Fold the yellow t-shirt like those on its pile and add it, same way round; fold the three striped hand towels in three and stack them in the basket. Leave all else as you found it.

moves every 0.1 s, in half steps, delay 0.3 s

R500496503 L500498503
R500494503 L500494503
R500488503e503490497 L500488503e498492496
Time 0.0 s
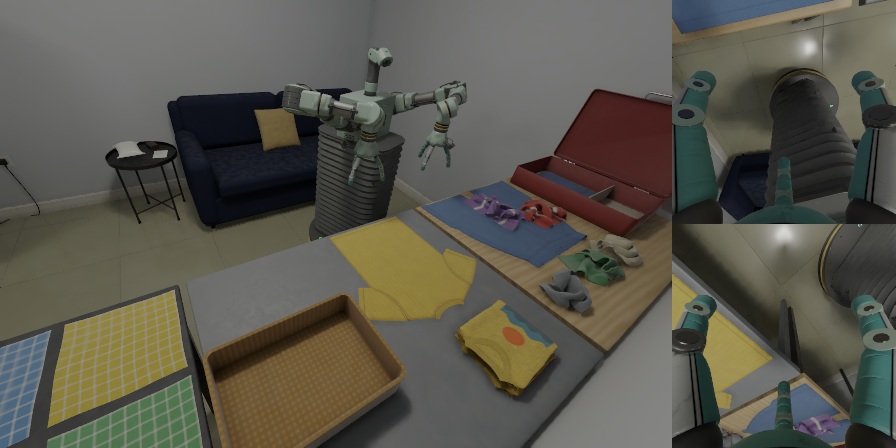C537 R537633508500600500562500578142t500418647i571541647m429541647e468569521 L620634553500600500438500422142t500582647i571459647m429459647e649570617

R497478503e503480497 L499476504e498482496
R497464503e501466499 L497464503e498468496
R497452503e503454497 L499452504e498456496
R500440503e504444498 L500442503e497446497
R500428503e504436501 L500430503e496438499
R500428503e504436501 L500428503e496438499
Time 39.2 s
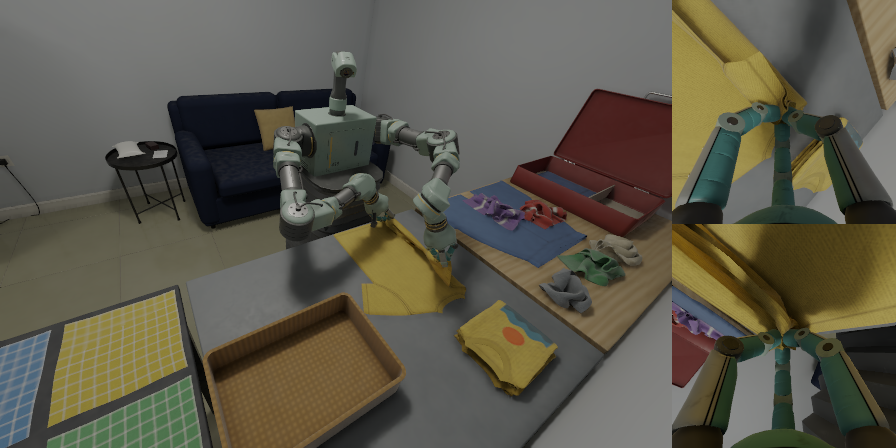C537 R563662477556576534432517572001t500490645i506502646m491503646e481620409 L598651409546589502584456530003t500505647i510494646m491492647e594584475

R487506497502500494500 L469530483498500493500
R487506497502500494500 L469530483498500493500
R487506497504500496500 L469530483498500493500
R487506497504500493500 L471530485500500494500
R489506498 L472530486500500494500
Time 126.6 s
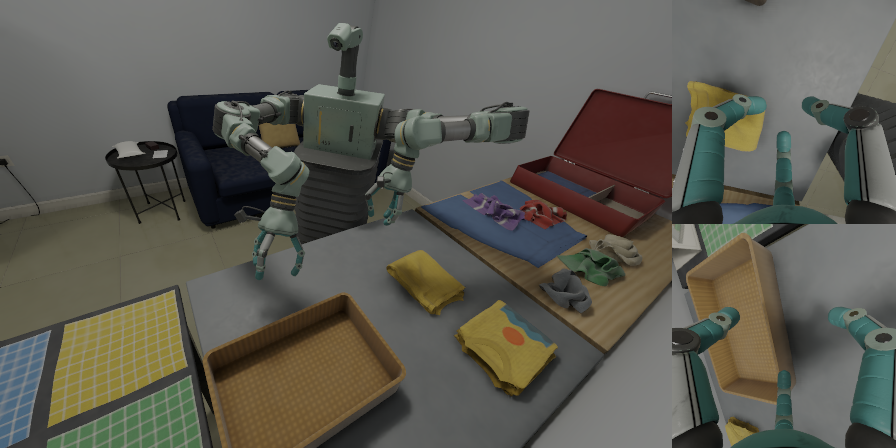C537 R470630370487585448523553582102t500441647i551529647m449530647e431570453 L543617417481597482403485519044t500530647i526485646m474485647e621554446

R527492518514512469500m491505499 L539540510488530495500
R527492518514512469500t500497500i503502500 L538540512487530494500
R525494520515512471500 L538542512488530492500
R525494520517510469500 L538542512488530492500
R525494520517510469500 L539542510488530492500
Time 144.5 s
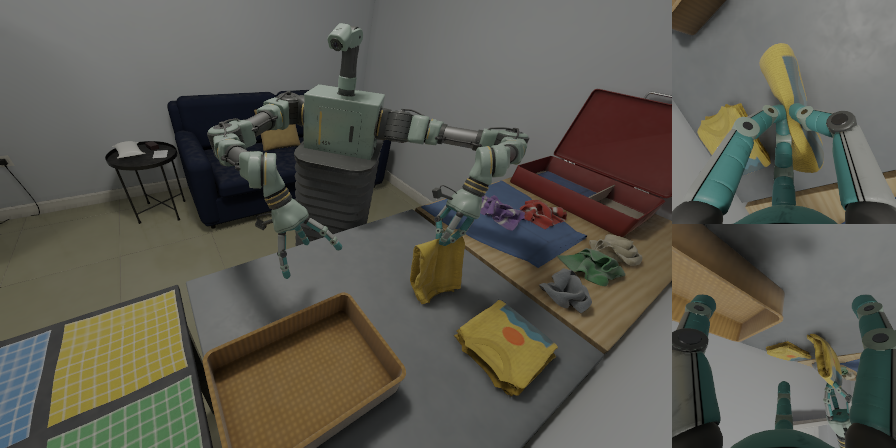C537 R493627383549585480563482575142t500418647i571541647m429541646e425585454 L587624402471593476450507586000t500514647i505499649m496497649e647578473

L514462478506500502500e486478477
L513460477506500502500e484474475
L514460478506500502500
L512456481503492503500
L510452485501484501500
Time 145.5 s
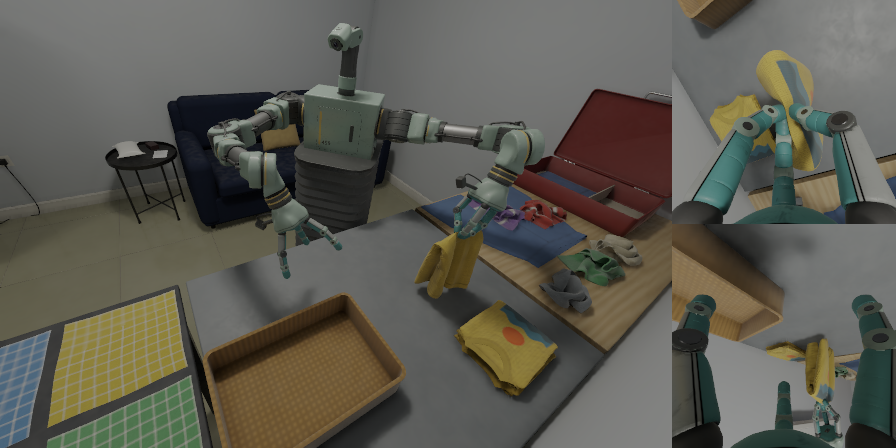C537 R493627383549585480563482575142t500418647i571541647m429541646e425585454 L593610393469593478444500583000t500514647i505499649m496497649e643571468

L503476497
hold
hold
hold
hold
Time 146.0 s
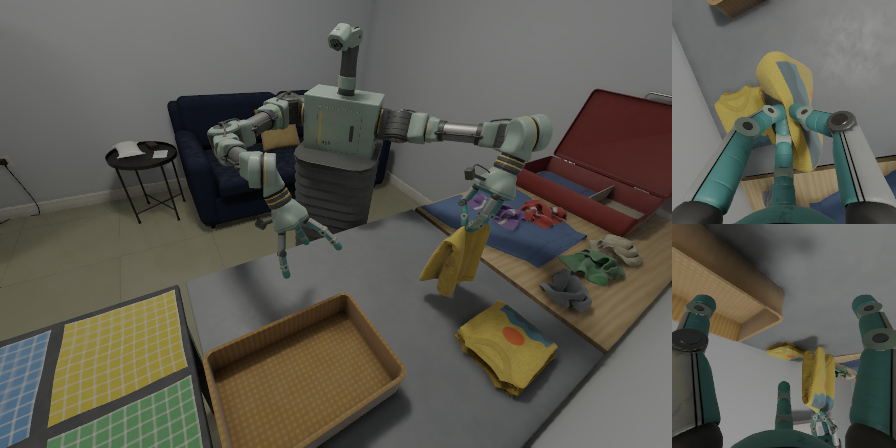C537 R493627383549585480563482575142t500418647i571541647m429541646e425585454 L594603391472593475433500575000t500514647i505499649m496497649e642569466

hold
hold
L496496504
hold
hold
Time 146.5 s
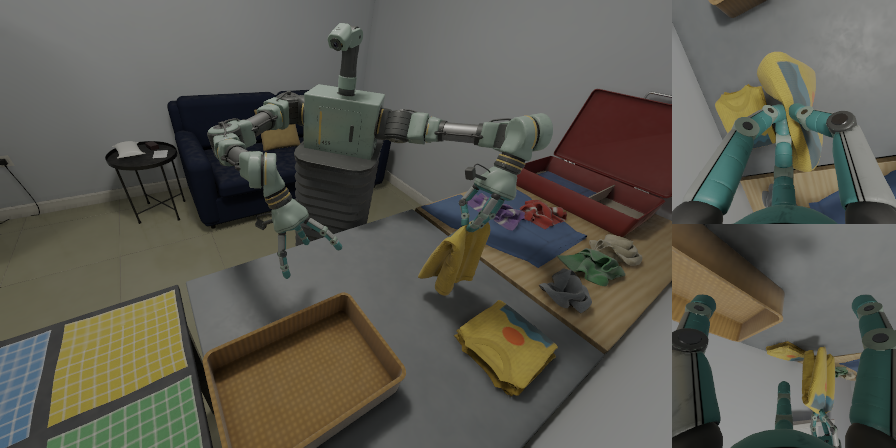C537 R493627383549585480563482575142t500418647i571541647m429541646e425585454 L594602391472593475433500574000t500514647i505499649m496497649e642568466

hold
hold
hold
hold
hold
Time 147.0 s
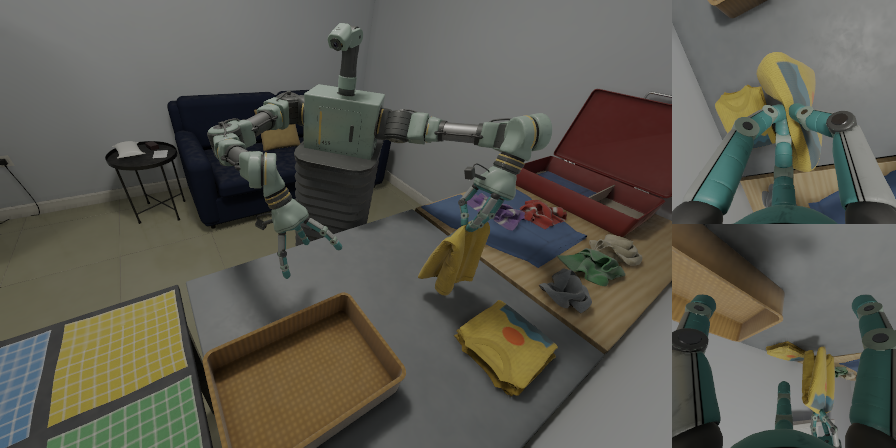C537 R493627383549585480563482575142t500418647i571541647m429541646e425585454 L594602391472593475433500574000t500514647i505499649m496497649e642568466

hold
hold
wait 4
L499496492501490501500
L499496477501482501500
L498496466502474504500
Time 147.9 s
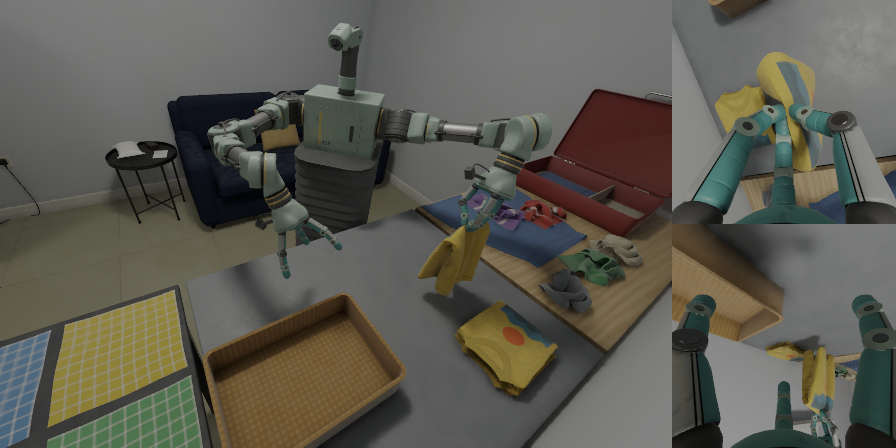C537 R493627383549585480563482575142t500418647i571541647m429541646e425585454 L594602391472593475433500574000t500514647i505499649m496497649e642568466

L496494462502472504500
L498494460503470505500
L498494460503470505500
L498494460503470505500
L498494460500470506500
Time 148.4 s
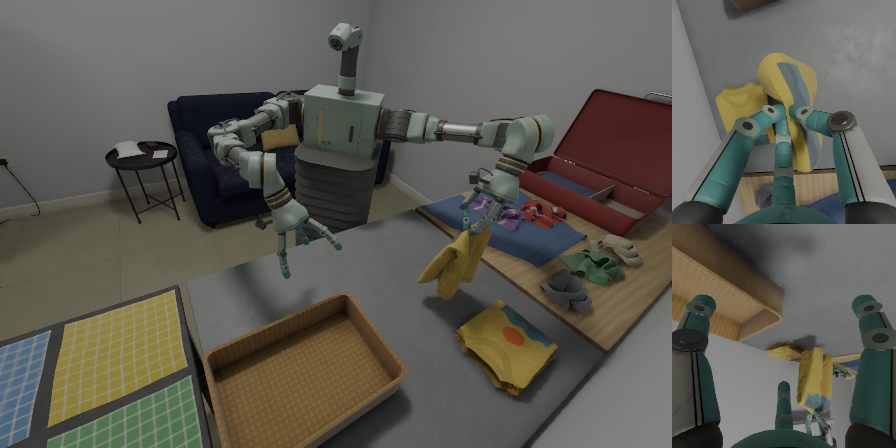C537 R493627383549585480563482575142t500418647i571541647m429541646e425585454 L594602386474592473425498566000t500514647i505499649m496497649e641567464

L498494460502470504500
L498494460502470504500
L498494460502470504500
L498494460500472506500
L498494460500472506500
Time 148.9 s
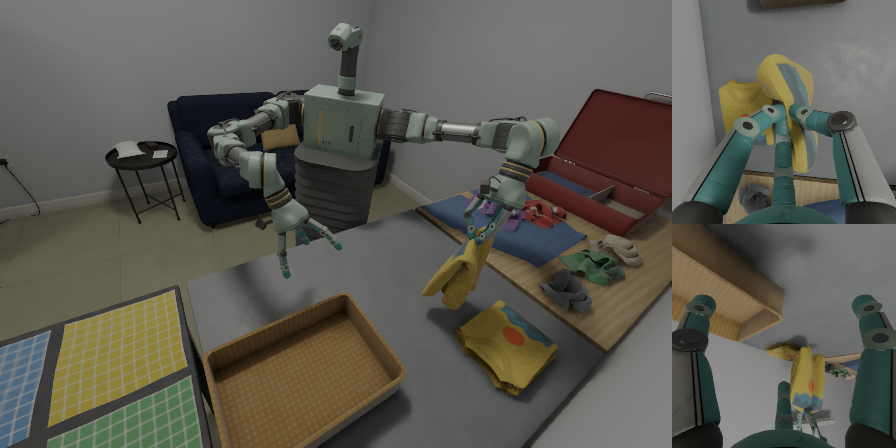C537 R493627383549585480563482575142t500418647i571541647m429541646e425585454 L594602378476592469413494549000t500514647i505499649m496497648e637566459

L498494460503470505500
L498494460503470505500
L498494460503470505500
L498494460502470504500
L498494460502470504500
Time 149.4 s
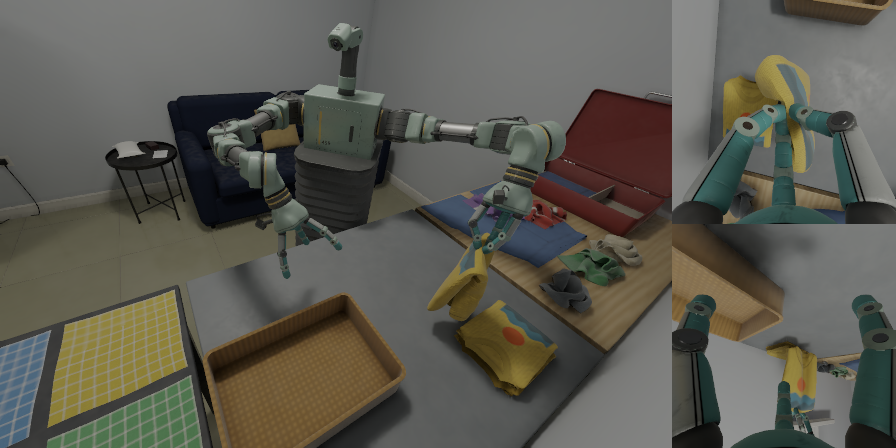C537 R493627383549585480563482575142t500418647i571541647m429541646e425585454 L594601370479592467406490532000t500514647i505499649m496497648e633565454

L498496460500472506500
L499498462498472509500
L499500462496474510500
L501500463498474511500
L501500463496474510500
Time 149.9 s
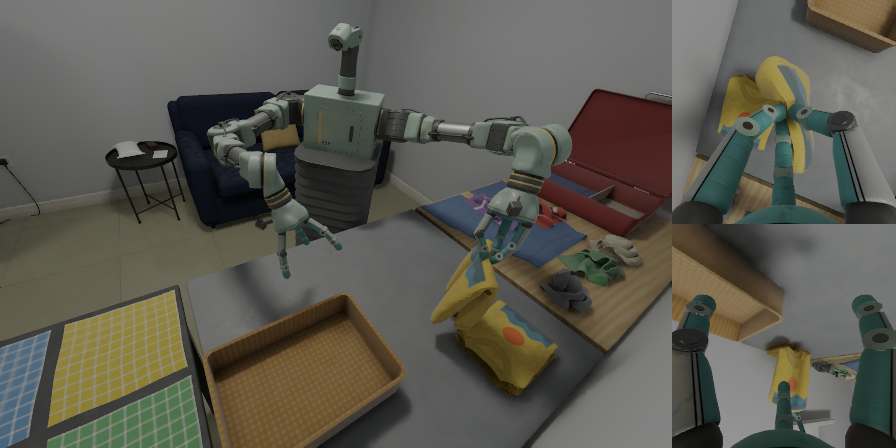C537 R493627383549585480563482575142t500418647i571541647m429541646e425585454 L594601362482592465402486513000t500514646i505499649m497497648e627563449

L498500463498474511500
L498500463496474510500
L498500463496474510500
L498500463496474510500
L501500463496474510500
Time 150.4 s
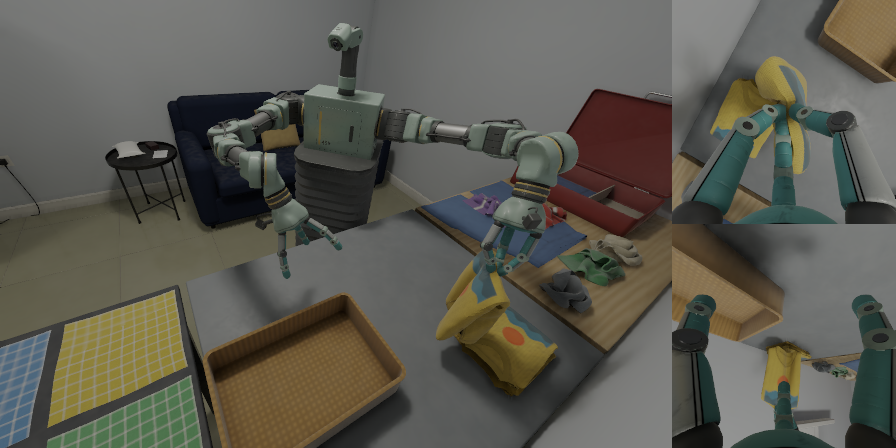C537 R493627383549585480563482575142t500418647i571541647m429541646e425585454 L594602354482590460402479496000t500514646i505500649m497497648e623564445

L501500463496474510500
L498500463496474510500
L498500463498472511500
L498500463498474511500
L499500465496474510500
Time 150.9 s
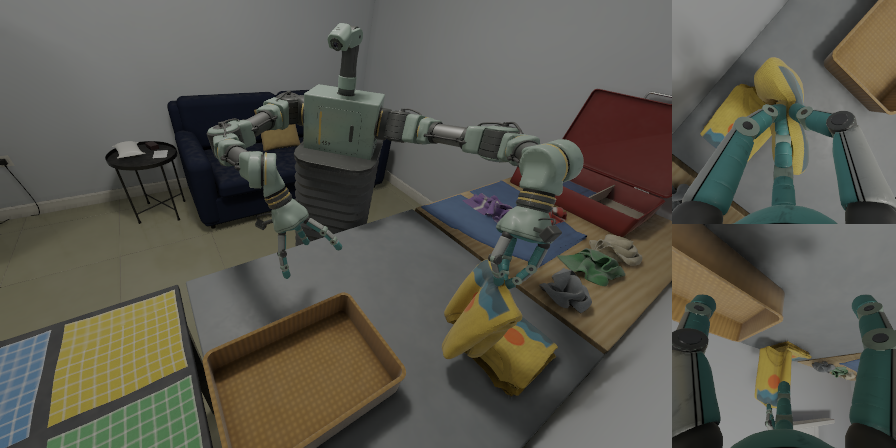C537 R493627383549585480563482575142t500418647i571541647m429541646e425585454 L594603346483588456406472480000t500514646i506500649m497497648e619565441

L499502465498474509500
L499500465498474509500
L498498463496472510500
L498500463496472510500
L498500466496474510500
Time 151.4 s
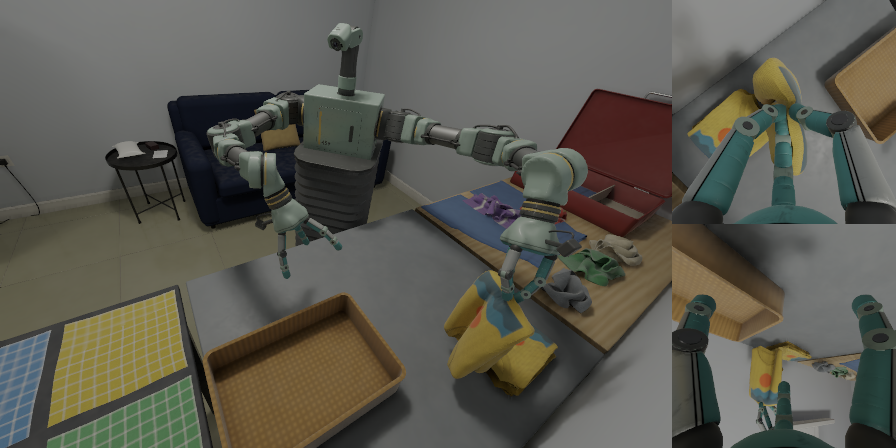C537 R493627383549585480563482575142t500418647i571541647m429541646e425585454 L594603338485586452413466465000t500514646i506500649m497497648e613566436

L499500477
L499498489499490504500
hold
hold
hold
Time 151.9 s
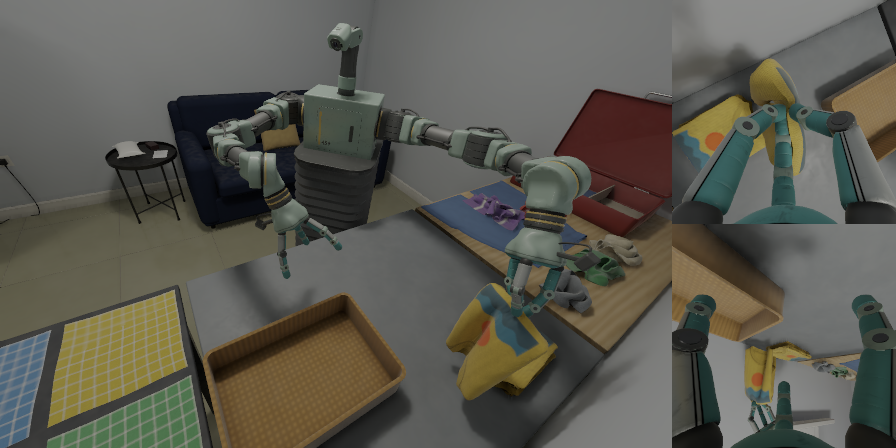C537 R493627383549585480563482575142t500418647i571541647m429541646e425585454 L594604330488585449422460452000t500514646i506500649m497497648e604566431

hold
hold
hold
L496496507
hold
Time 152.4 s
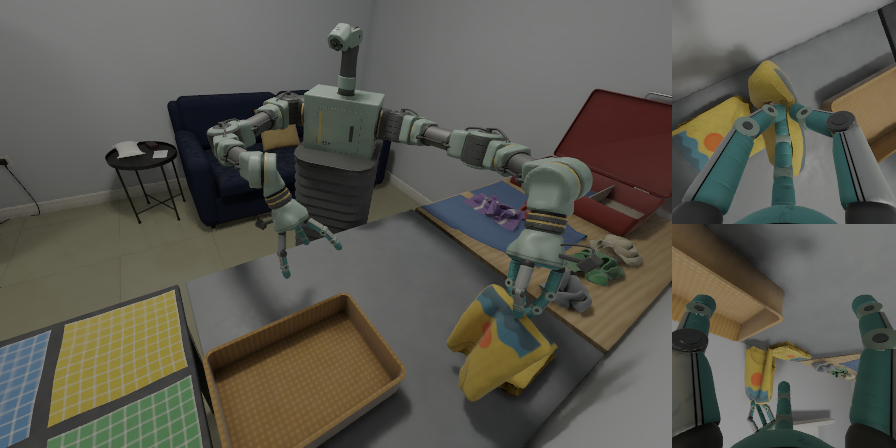C537 R493627383549585480563482575142t500418647i571541647m429541646e425585454 L595604330488585448422460451000t500514646i506500649m497497648e603567431

hold
hold
hold
hold
hold
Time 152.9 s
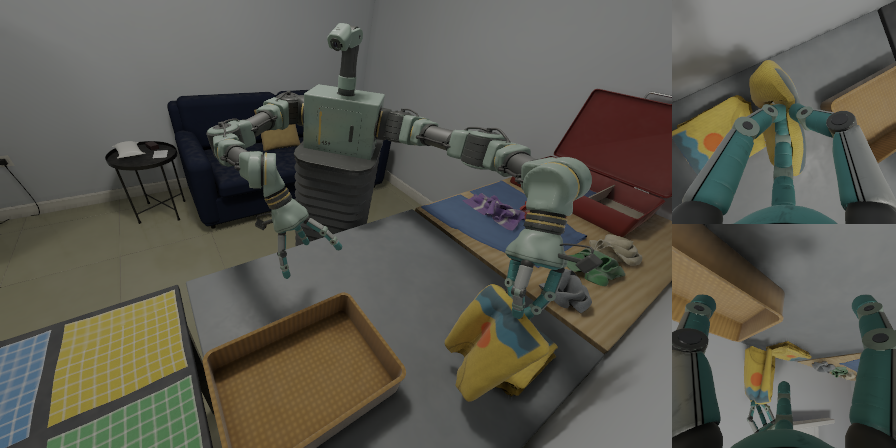C537 R493627383549585480563482575142t500418647i571541647m429541646e425585454 L595604330488585448422460452000t500514646i506500649m497497648e603567431

hold
hold
L496496507
hold
hold
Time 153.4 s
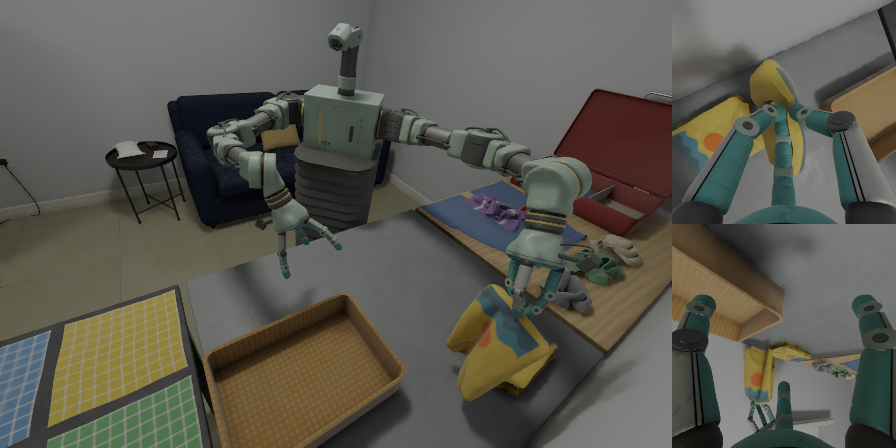C537 R493627383549585480563482575142t500418647i571541647m429541646e425585454 L595604330488585448422460452000t500514646i506500649m497497648e603567431

hold
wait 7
L499506507499500501500
L503516508
L505526510497498503500
L505530510499498504500
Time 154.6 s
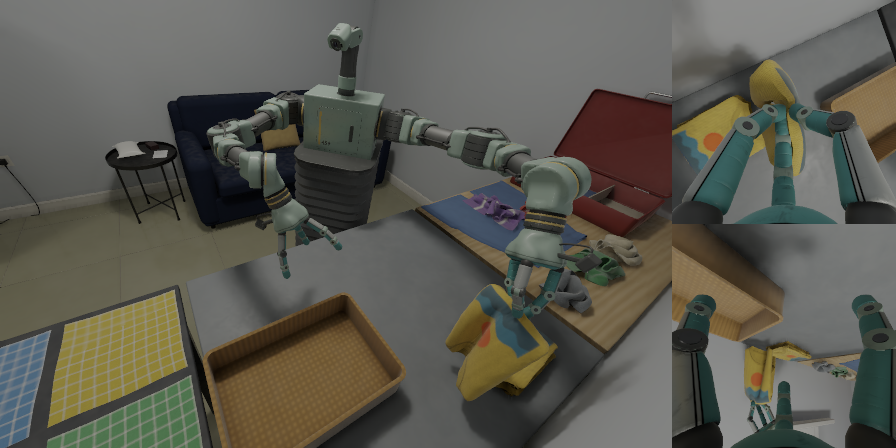C537 R493627383549585480563482575142t500418647i571541647m429541646e425585454 L594604330488585448422460452000t500514646i506500649m497497648e603567431

L505530510496500504500
L505530510496500504500
L511528512
L514524515497500503500
L517520517
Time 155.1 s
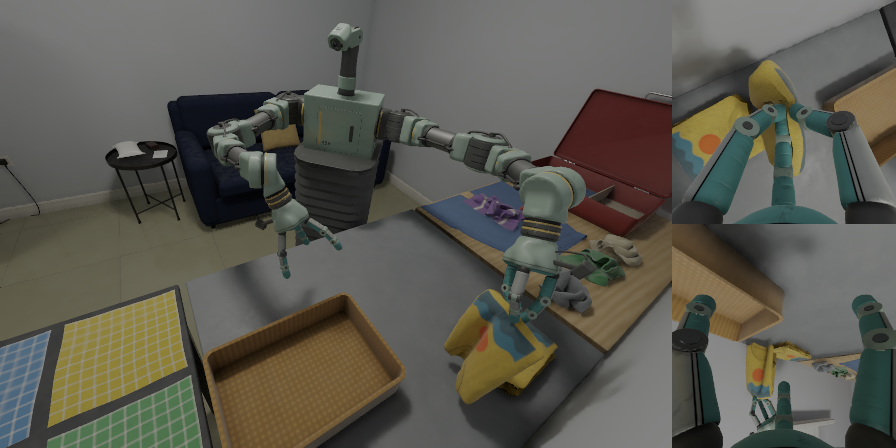C537 R493627383549585480563482575142t500418647i571541647m429541646e425585454 L595609331486584447424457452000t500514646i506500649m497497648e607570432

L518520519499500504500
L519518517
L519520517
L519520517499500501500
L519520517499500501500
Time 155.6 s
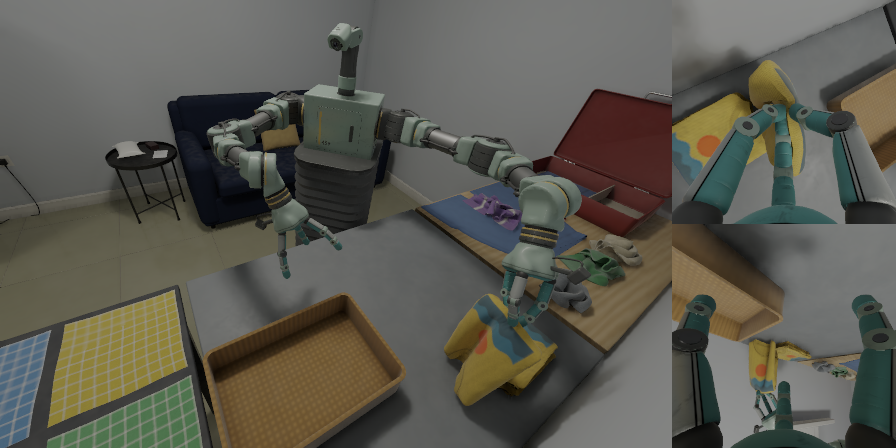C537 R493627383549585480563482575142t500418647i571541647m429541646e425585454 L599615333485583446424455452000t500514646i506500649m497497648e612573435

L518520519497500503500
L519520517
L521518519497500503500
L522516520
L524514521497500503500
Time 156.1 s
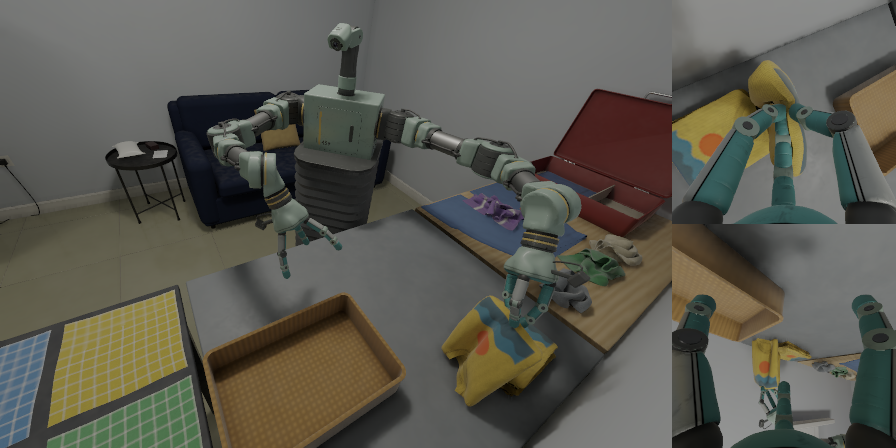C537 R493627383549585480563482575142t500418647i571541647m429541646e425585454 L603619335484582446425454453000t500514646i506500649m497497648e617576438

L522516520
L524516521497500503500
L522516520
L524514521497500503500
L524514521
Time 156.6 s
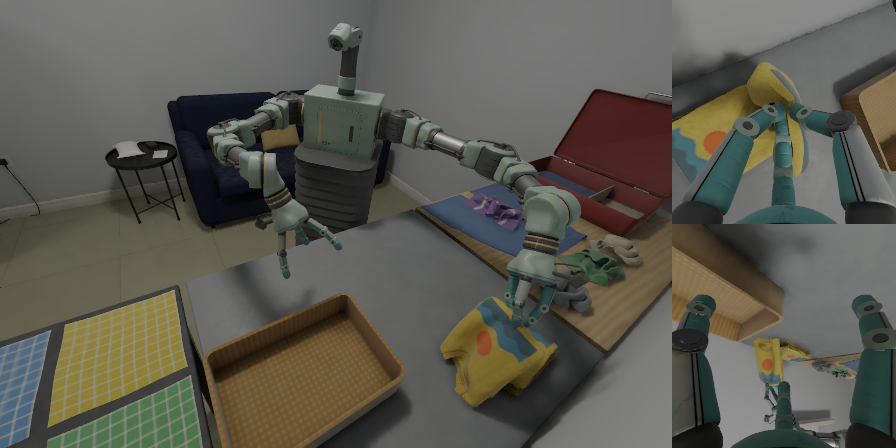C537 R493627383549585480563482575142t500418647i571541647m429541646e425585454 L607623338482581445426452453000t500514646i506500649m497497648e622579441

L524514521497500503500
L522516520
L522516520497500503500
L524514518
L516508515
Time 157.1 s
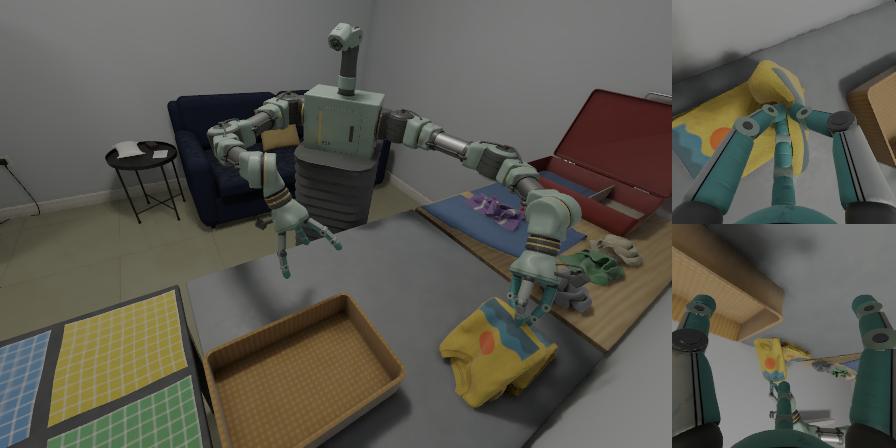C537 R493627383549585480563482575142t500418647i571541647m429541646e425585454 L612627341481580443427450454000t500514646i506500649m497497648e627582445

hold
hold
hold
hold
hold
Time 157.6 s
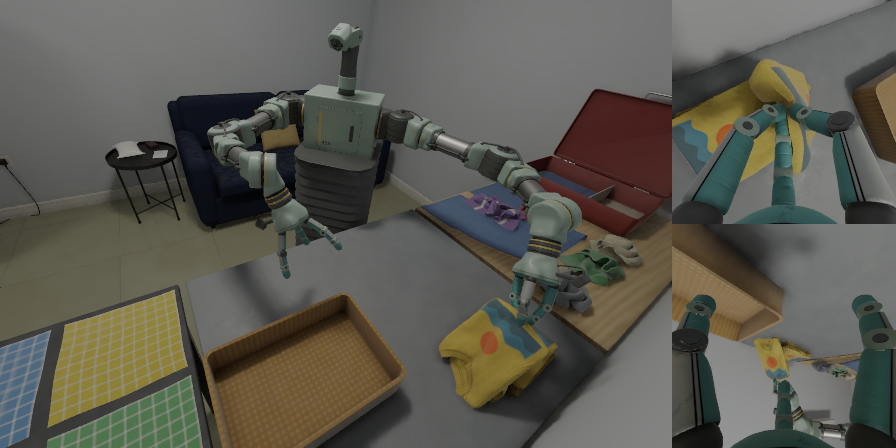C537 R493627383549585480563482575142t500418647i571541647m429541646e425585454 L616629343480579443427449454000t500514646i506500649m497497648e630583448

hold
L499496501
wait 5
L503502508499500501500
L511506512
L517510517499500504500
L518512519
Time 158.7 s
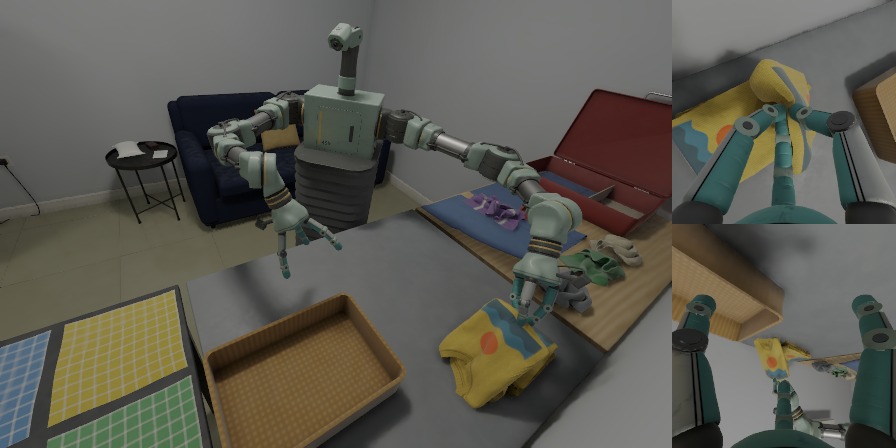C537 R493627383549585480563482575142t500418647i571541647m429541646e425585454 L616630343480579443427449454000t500514646i506500649m497497648e630584448

L518514519499500504500
L519514517497500503500
L519512517496500504500
L518512519
L518512519497500503500
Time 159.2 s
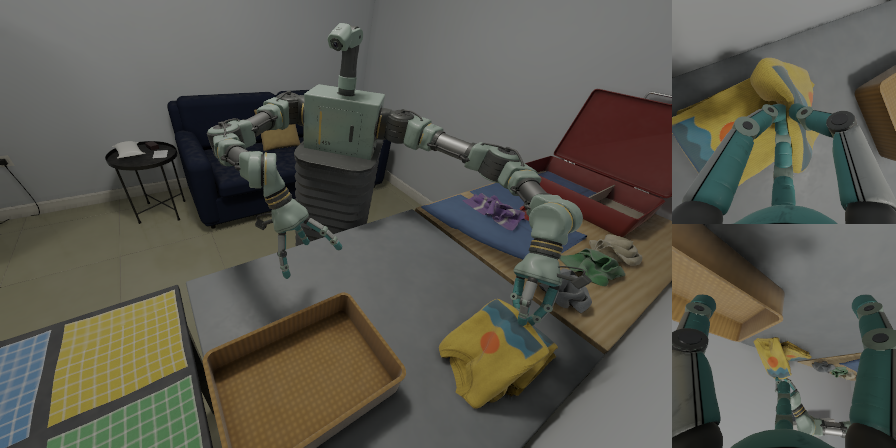C537 R493627383549585480563482575142t500418647i571541647m429541646e425585454 L619632345478579442428447455000t500514646i506500649m497497648e632585451

L518512519497500503500
L517514517497500503500
L517512517499500504500
L518512519499500504500
L519512517499500504500
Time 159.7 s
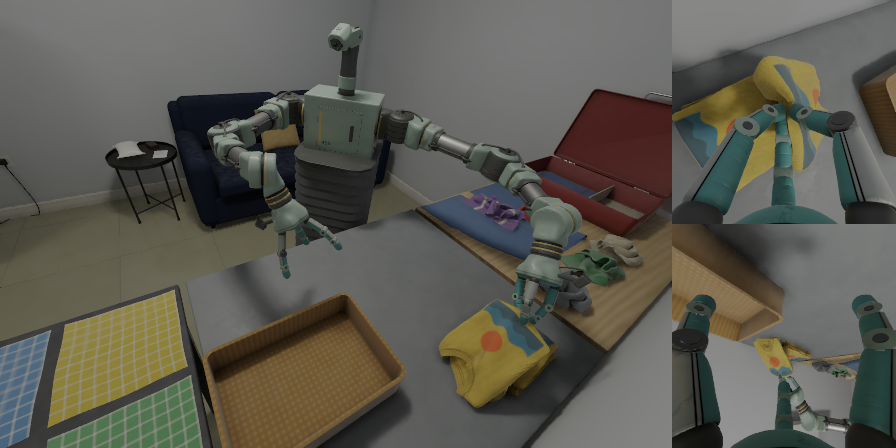C537 R493627383549585480563482575142t500418647i571541647m429541646e425585454 L622635348477577441430445456000t500514646i506500649m497497648e635587454

L519512517496500504500
L519514517
L518514519496500504500
L518512519
L517512517496500504500
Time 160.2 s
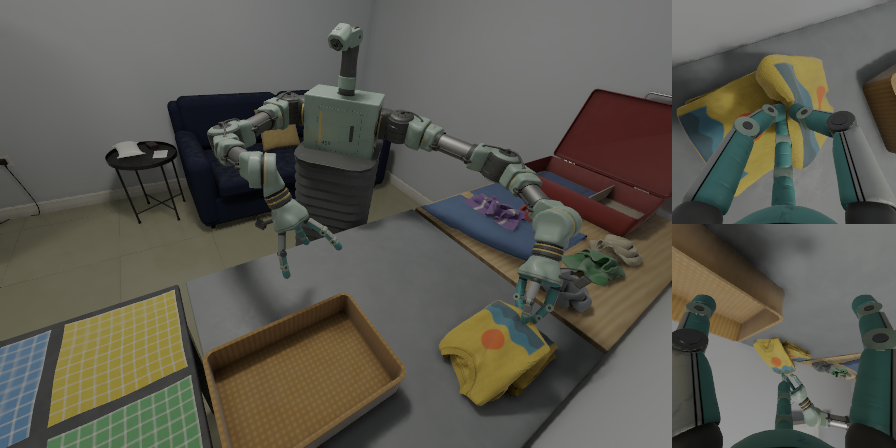C537 R493627383549585480563482575142t500418647i571541647m429541646e425585454 L626638350474576440431442456000t500514646i506500649m497497648e637588457

L517512517496500504500
L518512516496500504500
L519512517498500506500
L519512517
L517512517496500504500
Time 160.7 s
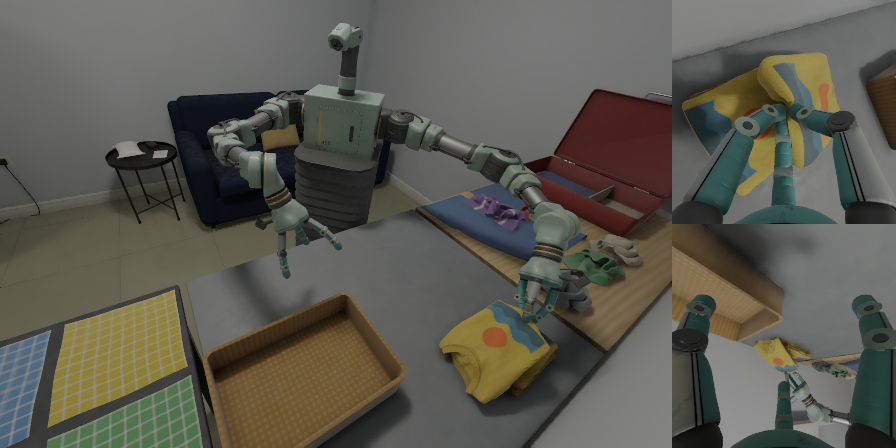C537 R493627383549585480563482575142t500418647i571541647m429541646e425585454 L630641353472574438433439458000t500514646i506500649m497497648e639590460

L517512517496500504500
L517512517496500504500
L519512517496500504500
L519512517496500504500
L518514516496500504500
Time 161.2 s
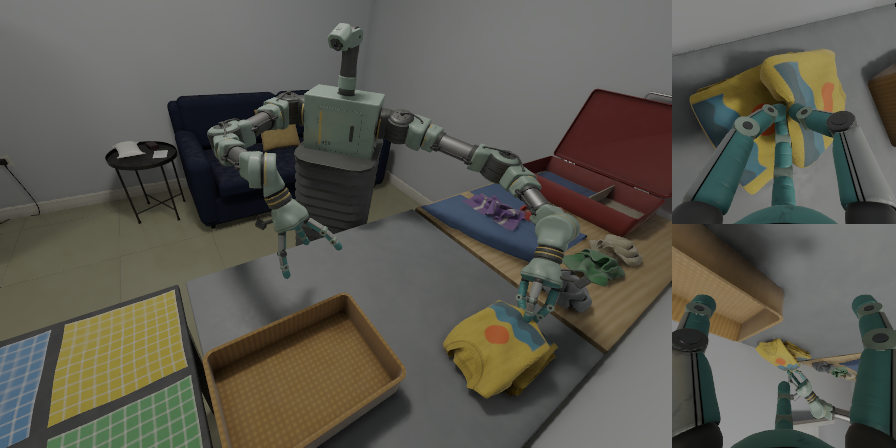C537 R493627383549585480563482575142t500418647i571541647m429541646e425585454 L634645356470572437435437459000t500514646i506500649m497497648e641591463

L517514517498500506500
L518512519498500506500
L521512519498500506500
L521512519496500504500
L521512519496500504500
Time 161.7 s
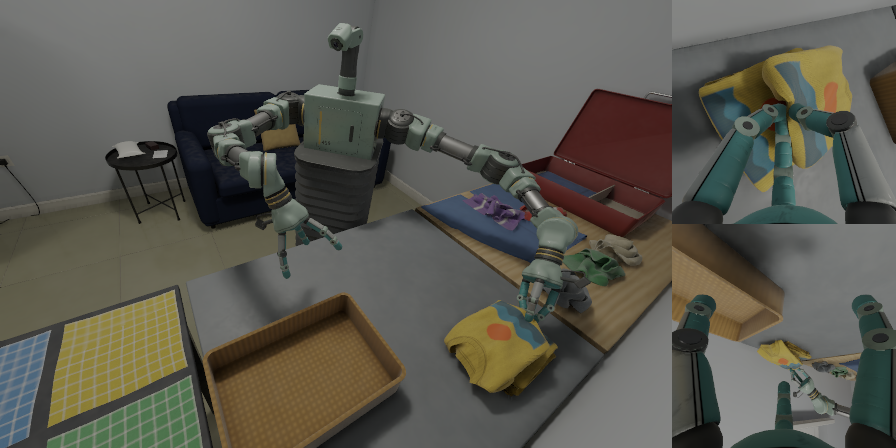C537 R493627383549585480563482575142t500418647i571541647m429541646e425585454 L637648358468569435437434460000t500514646i506500649m497497648e642593465

L521512519496500504500
L521512519496500504500
L521512519496500507500
L519512517
L514508515
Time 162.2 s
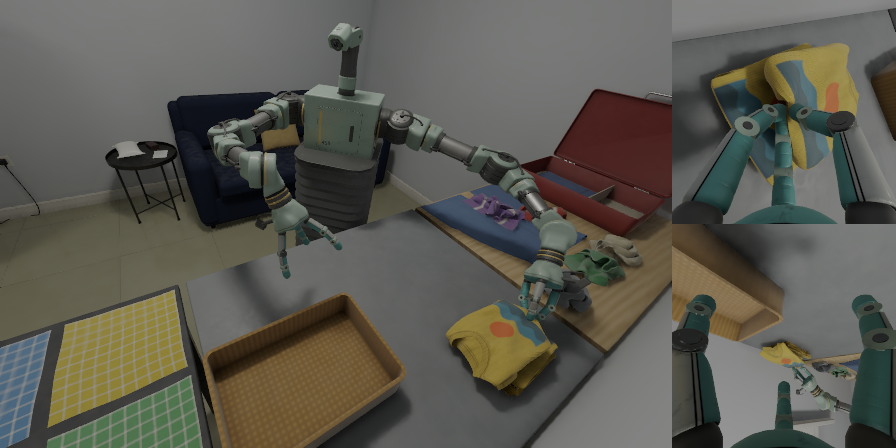C537 R493627383549585480563482575142t500418647i571541647m429541646e425585454 L642651361466567434439431462000t500514646i506500649m497497648e643595466

hold
L500498506499500501500
hold
hold
hold
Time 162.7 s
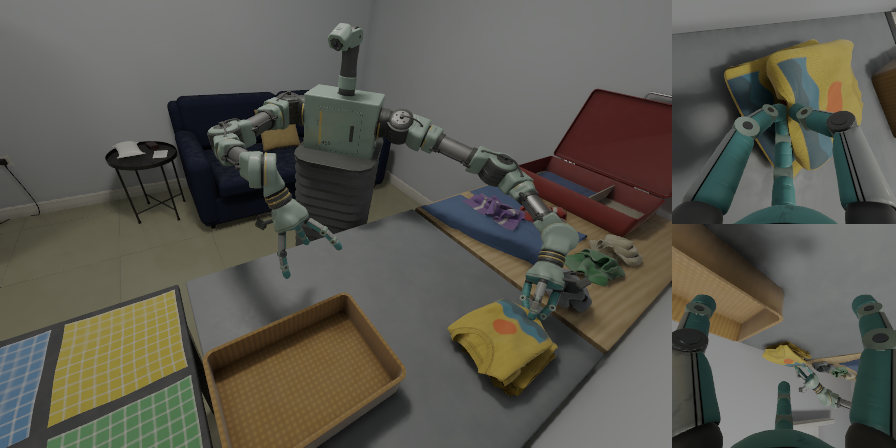C537 R493627383549585480563482575142t500418647i571541647m429541646e425585454 L645653363463565433441428463000t500514646i506500649m497497648e643596467

hold
L503498505499500501500
L509502508497500503500
L513504509495500506500
L515506510495500506500
L515506510493500507500
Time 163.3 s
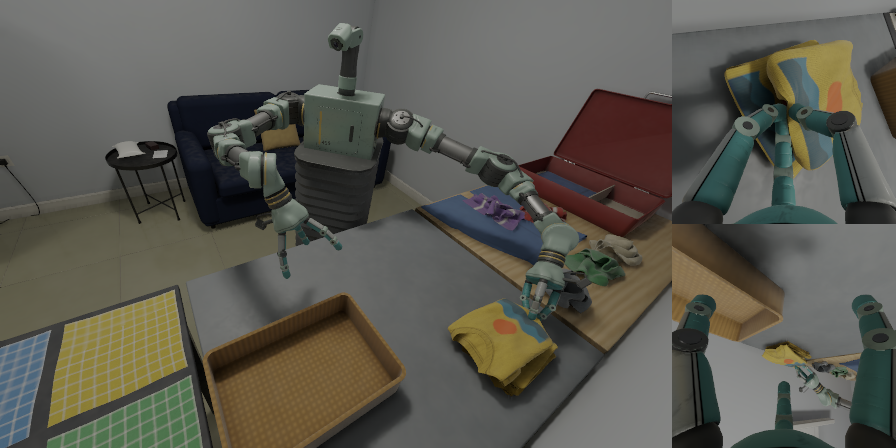C537 R493627383549585480563482575142t500418647i571541647m429541646e425585454 L645654363463564433442428463000t500514646i506500649m497497648e643597467

L515506510495502506500
L512508511495500506500
L510508509495500506500
L509510511495500506500
L506512511495500509500
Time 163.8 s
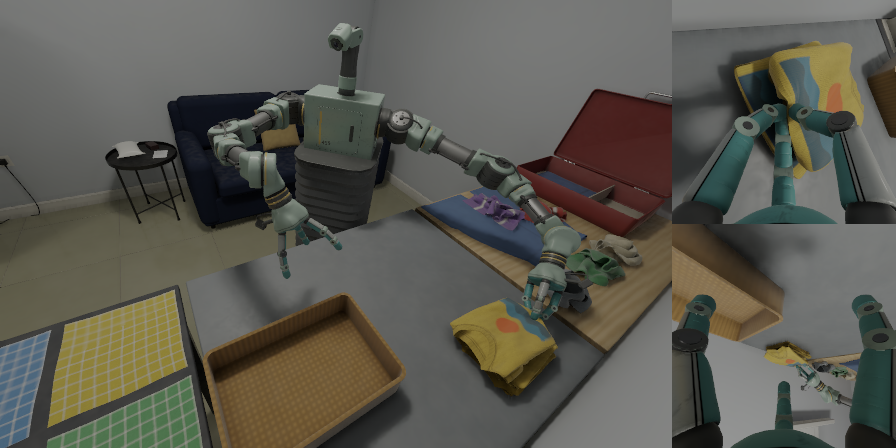C537 R493627383549585480563482575142t500418647i571541647m429541646e425585454 L649655365460560431445424466000t500514646i506500649m497497648e642599467

L506512511495500509500
L505512510495500509500
hold
hold
hold
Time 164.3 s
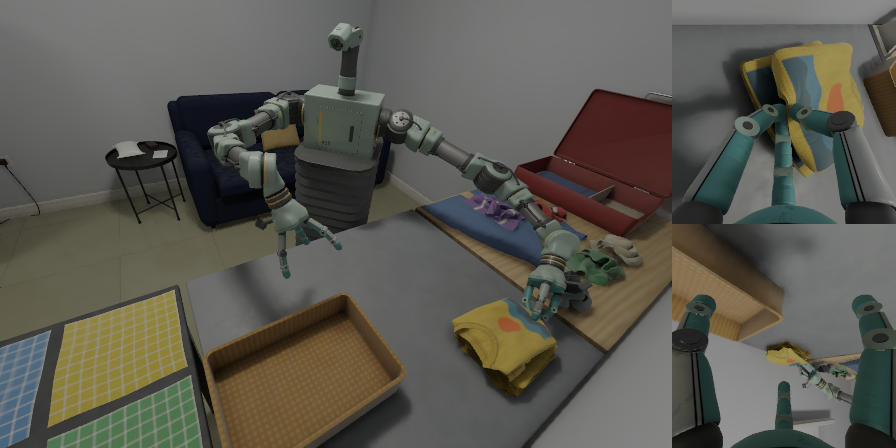C537 R493627383549585480563482575142t500418647i571541647m429541646e425585454 L651658366457556429449420468000t500514646i506500649m497497648e640603465

L498496506
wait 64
R520502504500502497500
R543508503500506494500
R564512503499508492500
R572514503498508490500
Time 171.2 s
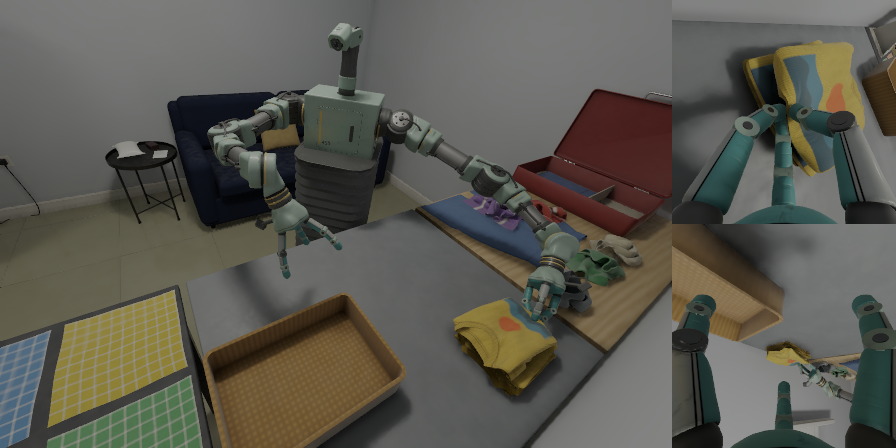C537 R493627383549585480563482575142t500418647i571541647m429541646e425585454 L651659366456554428450419469000t500514646i506500649m497497648e639605464

R574514504499508489500
R575514505499508489500 L496494504
R574514504499508489500
R574514504499508489500
R574512504499508489500
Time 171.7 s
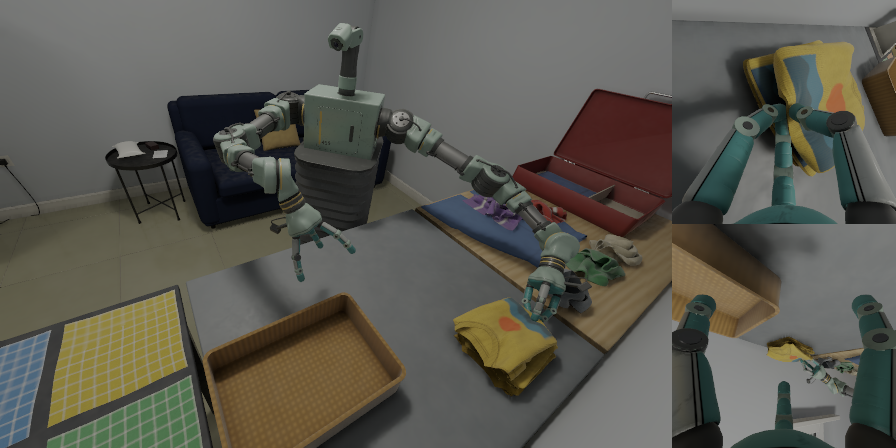C537 R503630383552582477565479573142t500418647i571541647m429541646e430589452 L651659366456554428450419469000t500514646i506500649m497497648e639605464

R574514504498508490500
R574514504498508490500
R574514504498508490500
R574514504499508489500
R572516503499508489500
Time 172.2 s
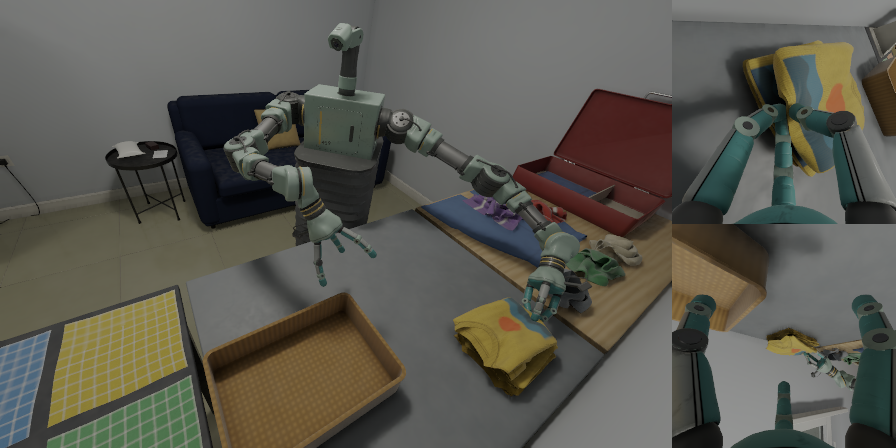C537 R518633383556579474567474569142t500418647i571541647m429541646e437594451 L651659366456554428450419469000t500514646i506500649m497497648e639605464

R566522497498506490500
R559530491499506492500
R553536485499504492500
R553538483499502492500
R551540481498502493500
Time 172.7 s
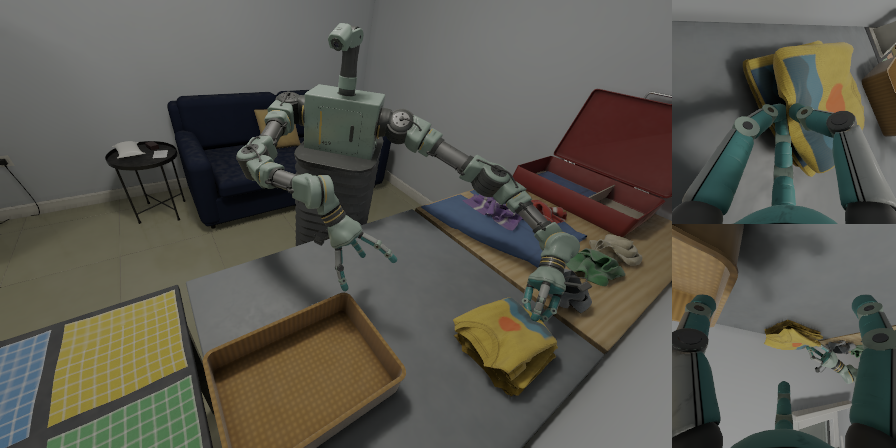C537 R532636383560575471569470566142t500418647i571541647m429541646e446598450 L651659366456554428450419469000t500514646i506500649m497497648e639605464

R551540481497502492500
R550540483497502492500
R550540483497502492500
R551540481498502493500
R551540481498504493500
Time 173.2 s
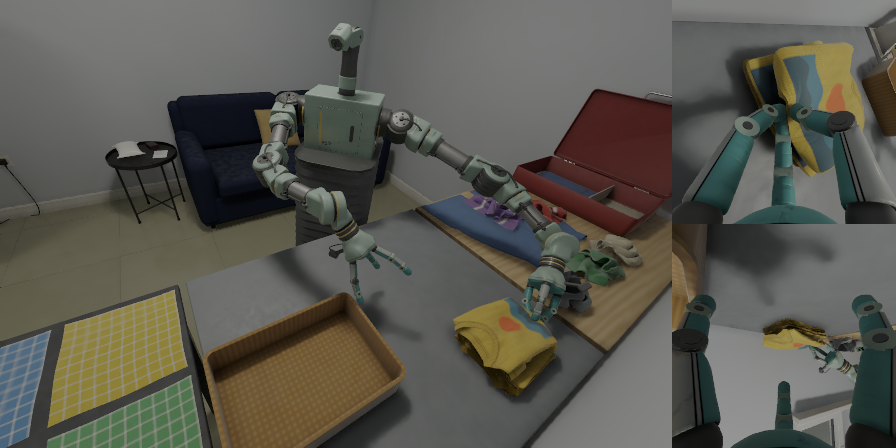C537 R543644379563571470569467565142t500418647i571541647m429541646e458604450 L651659366456554428450419469000t500514646i506500649m497497648e639605464

R550538483498504493500
R539532489498502493500
R525520496498502496500e567488511
R510508501
hold
